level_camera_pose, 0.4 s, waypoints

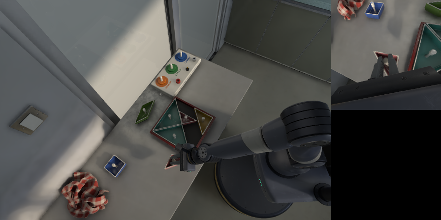R -66 895 160, -67 74 2, 2 -1 100, 15. Base. Camera 1006, -10 90 42, 99 11 0
R484724290433574502502499600015 B500500500

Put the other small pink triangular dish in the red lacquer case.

R500724308436571469457500590000
